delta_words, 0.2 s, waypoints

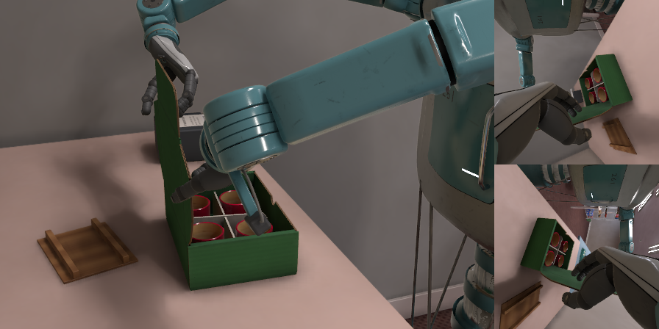R -153 336 1028, -38 65 -66, 86 0 -50, 36, tips 15 21 124, 21 72 126, 4 72 125. L -68 336 714, -66 64 39, -51 0 -86, 37, tips 15 -20 125, 21 -72 125, 4 -72 126. Base. Camera 525, 0 39 92, 100 0 0

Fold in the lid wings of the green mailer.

R down 4 near 10 ccw 1 close 8t500503499i500496499m500498499 L left 3 down 3 away 8 ccw 1 close 6t500497500i500504500m500504500
